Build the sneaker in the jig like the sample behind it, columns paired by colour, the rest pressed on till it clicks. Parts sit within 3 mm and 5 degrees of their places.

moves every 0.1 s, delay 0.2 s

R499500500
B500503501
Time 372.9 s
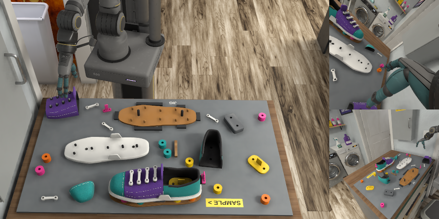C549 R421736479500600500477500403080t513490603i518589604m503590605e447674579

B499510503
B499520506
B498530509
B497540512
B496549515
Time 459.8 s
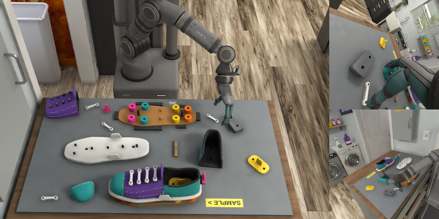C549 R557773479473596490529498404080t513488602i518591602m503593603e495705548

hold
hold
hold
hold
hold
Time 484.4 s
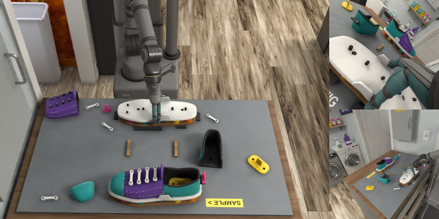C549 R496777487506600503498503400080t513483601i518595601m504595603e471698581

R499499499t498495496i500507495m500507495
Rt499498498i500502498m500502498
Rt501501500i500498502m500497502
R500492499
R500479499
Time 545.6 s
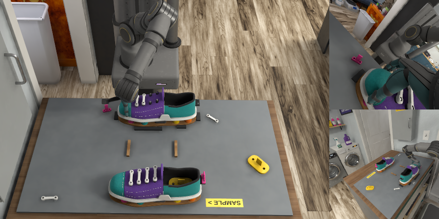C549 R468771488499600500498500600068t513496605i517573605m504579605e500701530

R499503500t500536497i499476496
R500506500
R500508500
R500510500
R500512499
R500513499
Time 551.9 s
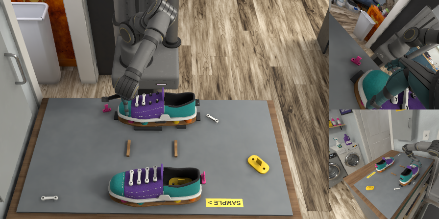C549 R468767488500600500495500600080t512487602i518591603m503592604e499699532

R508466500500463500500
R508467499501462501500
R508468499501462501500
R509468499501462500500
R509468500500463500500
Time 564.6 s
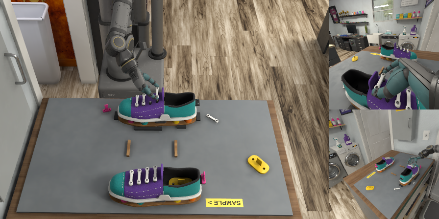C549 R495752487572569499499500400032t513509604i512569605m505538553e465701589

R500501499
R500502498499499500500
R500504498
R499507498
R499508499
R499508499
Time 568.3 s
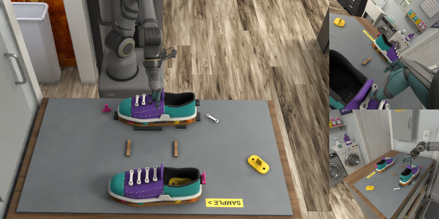C549 R496752478501600499500499400041t513503604i512576605m505536562e477702581

R499512500
R499514500t499502500
R499515500
R499516500t499503501
hold
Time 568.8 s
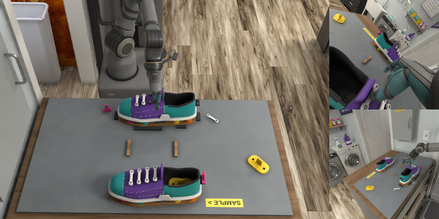C549 R496753478500600500500500400042t513501604i512576605m505536562e477702580

R499515500
R500510500t499504501
R500505501
R500499500
R500494500t498504501
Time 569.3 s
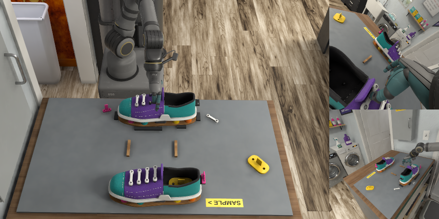C549 R496754478500600502500502400042t513502604i512576605m505536562e477702579

R499491499t499504501
R499490499t499501500
Rt500499500
Rt501497499
Rt501498500
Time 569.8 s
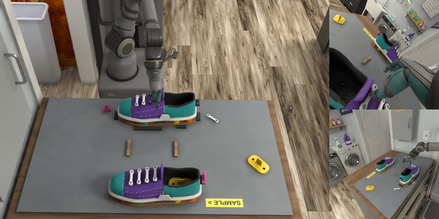C549 R496751478500600500500500400038t512506605i512576605m505536562e477702581

hold
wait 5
R498487499
R498476499
R499475499
hold
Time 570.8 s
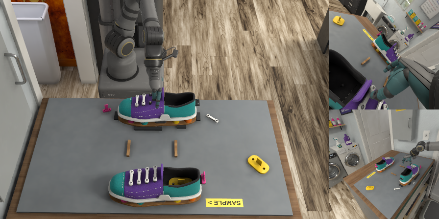C549 R496749478500600499500499400040t513503605i512576605m505536562e477702581

hold
hold
hold
B500503500
B500511500
B500524501
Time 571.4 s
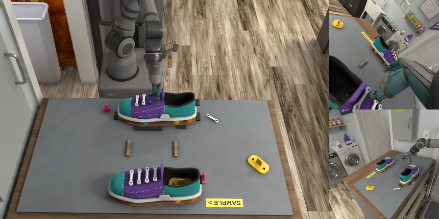C549 R496744478500600499500499400040t513503605i512576605m505536562e476702580

B500537501
B500548501
B501557501
B501564502
R500500499 B501569502
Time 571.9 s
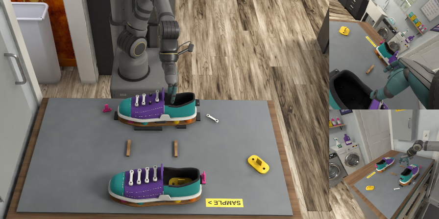C549 R512744477500600499500499400040t513503605i512576605m505536562e490702580

B500570501
B500569501
B500565501
B501559502
B500550501
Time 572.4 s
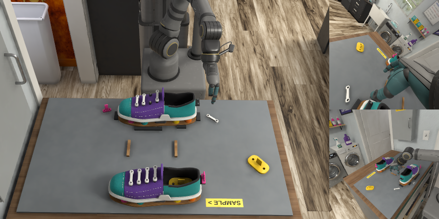C549 R547744477500600499501499400040t513503605i512576605m505536562e523702580

B500539501
B500527501
B500514501
hold
hold
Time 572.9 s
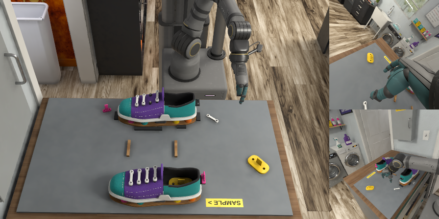C549 R568744477500600499501499400040t513503605i512576605m505536562e547702580

hold
hold
hold
hold
R495508501500495502500t500498500i500502500
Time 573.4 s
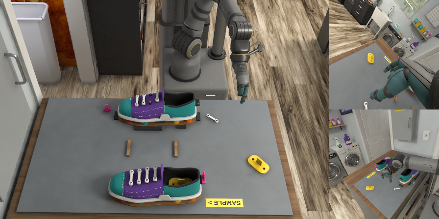C549 R568744477500600499501499400040t513503605i512576605m505536562e548702580

R490517503500488504500
R485528505499481507500
R481535506499475509500
R478540507498472510500
R477542508497471510500
R476543509496471510500
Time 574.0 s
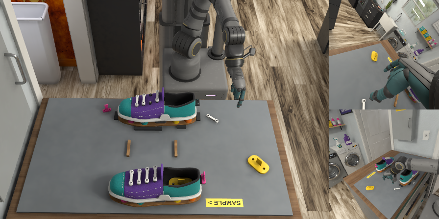C549 R564751479493600498519499402043t512501605i512578605m505536562e544701581

R477543509495471510500
R477542509495471509500
R478540508494472508500
R480533507495476507500
R484526505495482506500
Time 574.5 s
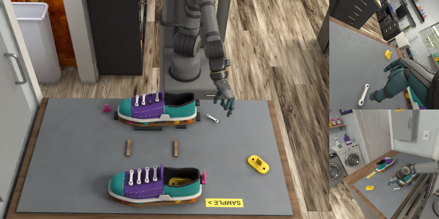C549 R555769482482598487558500418043t512501605i512578605m505536562e535699582

R490515503497489504500
hold
hold
hold
hold
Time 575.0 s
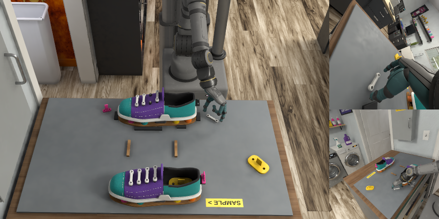C549 R549779484480595476576500435043t512501605i512578605m505536562e529698579

R499508500
R499515500t500501500i500497500
R499515500t500503500i500495500
Ri500495500
Rt500503500i500495500
R500501499t500503500i500495500
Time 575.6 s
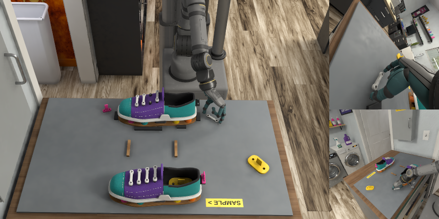C549 R549783484480595477576500435041t512502605i512575605m505536562e528698577

Ri500495500
Rt501503500i501495500
Rt501504500i501495500
Ri501495500
Rt501504500i501494500
Rt500504500i500495500
Ri500495500
R499501500t501503500i501496500
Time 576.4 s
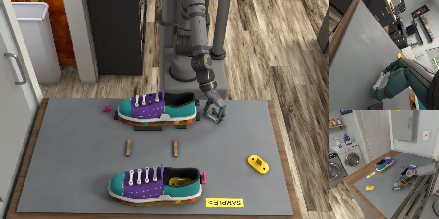C549 R549783484480595476576500435034t512506604i512569605m505536562e528698577

Rt501507500i501492500m500500498
R499499500t501508500m500500497
R500490499t501509500i501490500
R499477499i501490499m500500497
R497458499m500500497
R494443500500502500500
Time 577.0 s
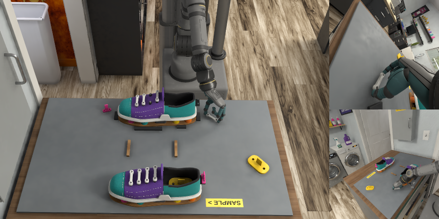C549 R549782484480595476576500435032t512507605i513568606m505536560e528698577

R490432500500504500500m500500497e513506526
R484429500501507500500e514506522
R472438500501512500500e514506516
R458452501501518500500i501492499m500500498e513505511
R442467501500525500500
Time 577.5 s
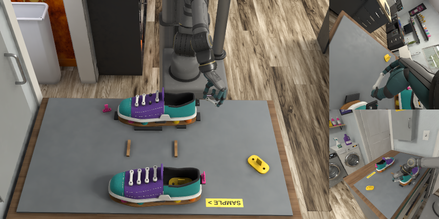C549 R545757484479595478573500432032t513507605i513567605m505536556e532700587

R431477502500529500500
R425484502500532500500m500501498
R423486502500533500500
R423491501500533500500
R425497501500533501500
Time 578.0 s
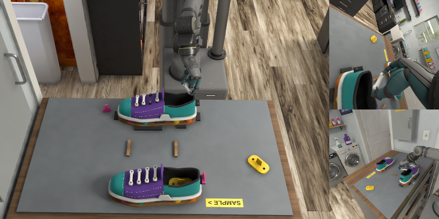C549 R520744485473595487543500410033t513507605i513567605m505537553e537702590

R434511501500528501500
R448522501500522501500
R468531501500514501500
R483531500
R494523499
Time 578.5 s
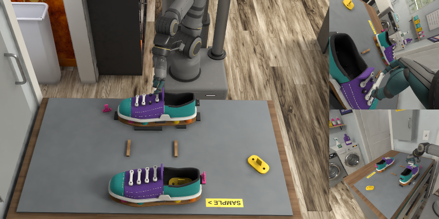C549 R492747487470595499503500400033t513507605i513567605m505537553e538700583

R498512499500501500500
hold
hold
hold
R499501498500499499500
R499503497
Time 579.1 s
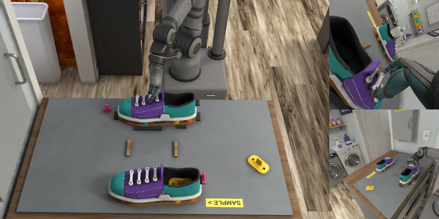C549 R490754487469595500499500400033t513507605i513567605m505537553e538700582

R499506497
R500508498
R500508499
R500507499
R500505500
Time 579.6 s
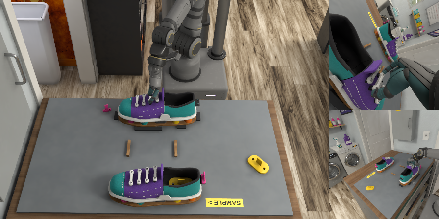C549 R490756486470595500500500400033t513507605i513567605m505537553e537699581

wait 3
Rt500507500i500494500
Rt500502500i500498500
Rt500499500i500501500
Rt500498500i500501500
Rt500498500i500502500
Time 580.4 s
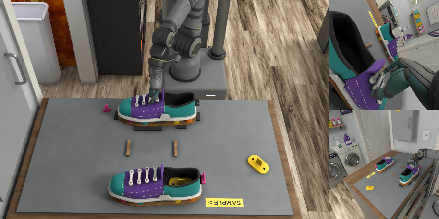C549 R490757486470595500500500400035t512506605i513569605m505537553e537699581

Rt500497500i500502500
R499500499t500496500i500504500
Rt500497500i500506500m500499503
Rt501500500m500499506
Rt500501500m500499507
R500499499500499499500
R499493496500499497500m500500504
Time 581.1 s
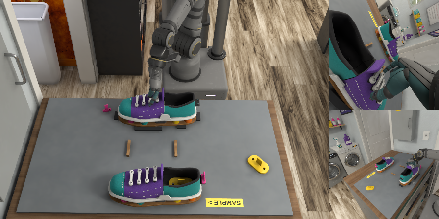C549 R490757486470595500500500400041t513502605i513575605m505536556e537699581

R499487493500500493500
R497487485500500486500m500500502
R496492480500500480500
R496498478500500479500
R497503481500500482500
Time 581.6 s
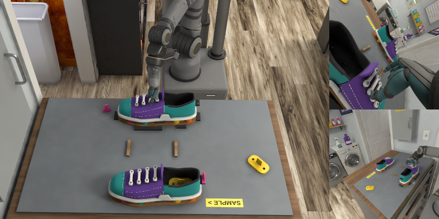C549 R490754484480598500500500400040t512503605i513576605m505536562e534699579

R498507487500500488500
R499511494
R500512498
R500511500
R500513500t501501500
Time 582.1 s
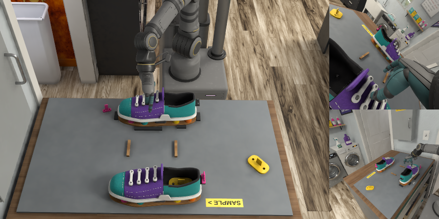C549 R490755477500600500500500400041t512502605i513576605m505536562e527698570

R499514500
R500515500
R500516500
R500517500
R500515500t502501501
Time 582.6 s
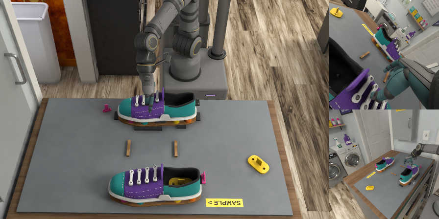C549 R489756478500600502500502400041t512503604i513576605m505536562e526698569

R500511500
R500506500
R501500500
R501495500
R501492500
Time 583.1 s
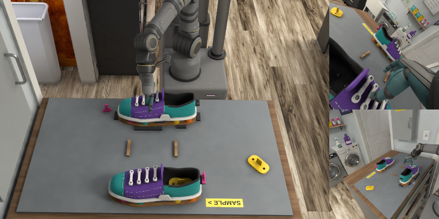C549 R489756478500600503500503400040t513503604i513576605m505536562e526698569

R500490500
Rt499500500
hold
hold
hold
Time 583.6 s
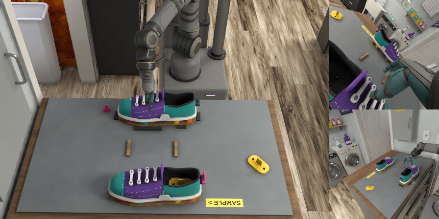C549 R490753478500600500500500400040t513503605i513576605m505536562e527698570

R503487496500501500500t500501500i500497500
R509476491500503499500t500506500i500492500
R524472479500507498500t500510500i500488500
R538480468500512496500t500510500i500488500
R551495459500516495500t500509500i500488500
R557508456499518494500t500509500i500489500
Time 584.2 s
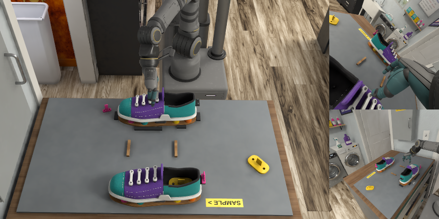C549 R494746474501600500496500400029t513510605i513567605m505536562e527698570

R561517456499518494500t500509500i500494500
R562521458498518494500t500501500
R563523461498518494500t500505499i501493499m500500499
R564524463497518494500t500502500i500498500m500500501
R566524465497519495500t500503499i500498499
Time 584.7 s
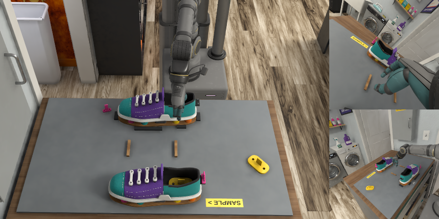C549 R518751456509600498471501404014t513520605i513556606m505536562e525698562

R567524467496519495500t500506499i500496499m500500499
R568523470496519495500t500501500i500501500m500501500e509517455
R568523473496519495500t500504499i500497499m500500499
R569523475496519495500t500500501i500503501m500500501
R570523477496518495500
